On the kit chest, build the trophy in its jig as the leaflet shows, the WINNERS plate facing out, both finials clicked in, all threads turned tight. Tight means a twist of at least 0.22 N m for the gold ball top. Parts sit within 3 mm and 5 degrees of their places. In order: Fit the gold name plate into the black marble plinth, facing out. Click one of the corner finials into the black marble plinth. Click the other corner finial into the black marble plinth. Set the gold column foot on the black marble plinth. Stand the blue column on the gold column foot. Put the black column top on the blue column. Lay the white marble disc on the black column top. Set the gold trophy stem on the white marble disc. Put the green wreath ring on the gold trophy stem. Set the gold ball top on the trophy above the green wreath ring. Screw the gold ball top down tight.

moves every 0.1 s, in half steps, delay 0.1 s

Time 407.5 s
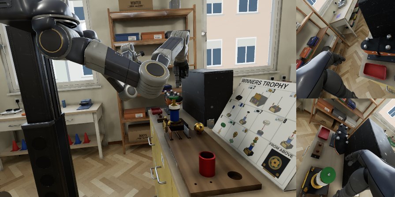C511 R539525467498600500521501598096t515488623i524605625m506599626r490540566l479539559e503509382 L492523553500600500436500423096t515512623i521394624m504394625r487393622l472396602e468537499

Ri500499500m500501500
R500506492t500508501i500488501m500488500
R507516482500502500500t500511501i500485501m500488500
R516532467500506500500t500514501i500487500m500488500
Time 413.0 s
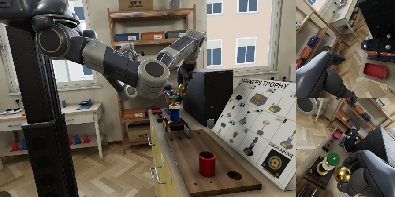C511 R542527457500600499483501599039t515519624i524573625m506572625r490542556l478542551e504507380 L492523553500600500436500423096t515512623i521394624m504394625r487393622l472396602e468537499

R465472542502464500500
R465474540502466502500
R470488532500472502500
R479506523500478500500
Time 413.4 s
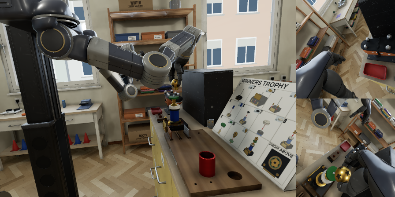C511 R535522466499600500459500591039t515519624i524573625m506572625r489543556l478542551e506502389 L492523553500600500436500423096t515512623i521394624m504394625r487393622l472396602e468537499

R487522511500488500500e499500510
R492530502500496500500
R496520498
hold
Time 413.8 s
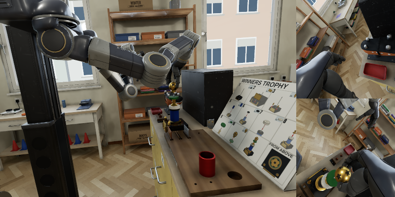C511 R533527468499600499453500588039t515519624i524573625m506572625r489543556l478542551e506503391 L492523553500600500436500423096t515512623i521394624m504394625r487393622l472396602e468537499

hold
hold
R498504498500498498500
R498510498
R498510498
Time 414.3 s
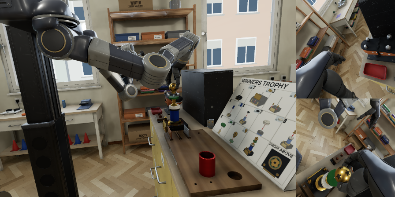C511 R533528468500600499452501588039t515519624i524573625m506572625r489543556l478542551e506504391 L492523553500600500436500423096t515512623i521394624m504394625r487393622l472396602e468537499

R498508498
R498508498
R498506498
R498502496
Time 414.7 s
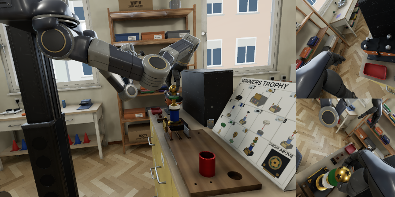C511 R534530468500600499453501588039t515519624i524573625m506572625r489543556l478542551e505505390 L492523553500600500436499423096t515512623i521394624m504394625r487393622l472396602e468537499

hold
R496500498
hold
hold
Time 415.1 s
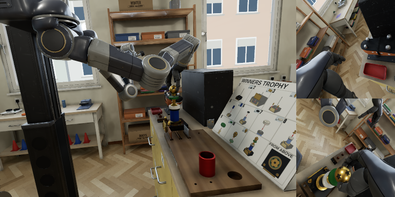C511 R534531468500600499453501588039t515519624i524573625m506572625r489543556l478542551e505505390 L492523553500600500436499423096t515512623i521394624m504394625r487393622l472396602e468537499

hold
R498500498
R498502498t501519496i499490498m500491497r500501500
hold
R498500498502504500500t501518496
R498500498502526500500m500492497
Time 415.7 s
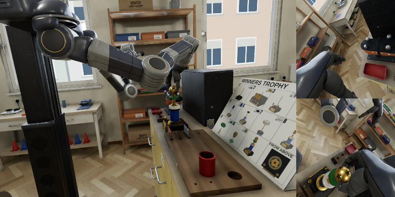C511 R534531468500600499453501588039t515519624i524573625m506572625r490543556l478542551e505505390 L492523553500600500436499423096t515512623i521394624m504394625r487393622l472396602e468537499

R498500498500552500500
R498500496500578500500
R498500496500594500500e479538455
R498500498500602500500
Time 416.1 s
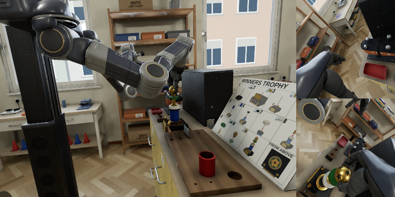C511 R534531468500600499497500600039t515519624i524573625m506573625r490543556l478542551e501513381 L492523553500600500436499423096t515512623i521394624m504394625r487393622l472396602e468537499

R498500498500604500500
R498500498502602500500
R498500498502602500500
R498500498500604500500
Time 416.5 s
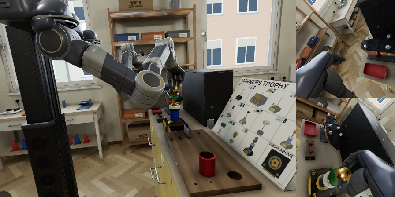C511 R533531468500600500568500573039t514519624i524573625m506573625r490543556l478542551e499517383 L492523553500600500436499423096t515512623i521394624m504394625r487393622l472396602e468537499

R498500498500604500500e506488562
R500500498500604500500
R500500498500600500500
R498498498498580500500
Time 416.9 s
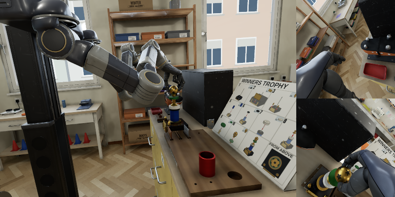C511 R533531468500600501600500504039t514519624i524573625m506573625r490543556l478542551e499515398 L492523553500600500436500423096t515512623i521394624m504394625r487393622l472396602e468537499

R498500498498560500500t503518497m500492498e501478552
R498500500500550500500e524440526
R498500498500548500500t503515497i499492498m500493498e544398509
R498500498500554500500t502506499i500497499m500497499e539382514
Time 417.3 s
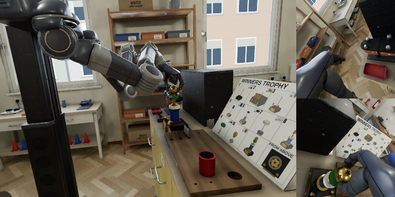C511 R533531468501600501591500459039t513519624i524573625m506573625r490543556l478542551e503502405 L492523553500600500436500424096t515512623i521394624m504394625r487393622l472396602e468537498

R498500496500558502500t500499500i500501500m500500499e522392527
R498498498500540502500t500498500i500502500m500502500e507434522
R498498498500516500500t500497500i500503500m500503500
Rt501496500i500504500m500504500
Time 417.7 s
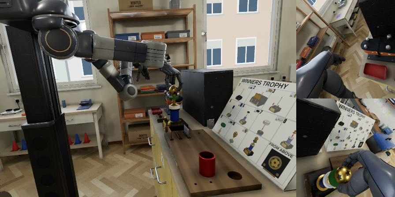C511 R533532468500600500573500431043t513517624i524575625m506575625r490543556l478542551e506487409 L492523553500600499436499423096t515512623i521394624m504394625r487393622l472396602e468537498

Rt501495500i500506500m500506500r500498503l500499503
Rt501497500r500499503
Rr500498507l501498506
R498498498502490502500t501500500r500500504l500499504e507484490
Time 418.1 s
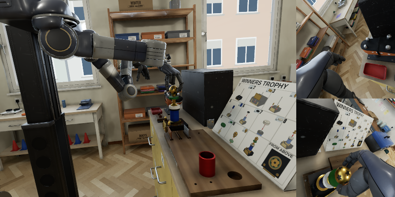C511 R533532468501600500572500431053t514512624i524581625m506581625r490542559l478541553e506488409 L492523553500600500436500424096t515512623i521394624m504394625r487393622l472396602e468537498

R500498498504464504500l500500503e514476463
R502498496506436506500r500500502l500500502e518482435
R500500496505412512500r500500502
R498500496503396514500r500500502
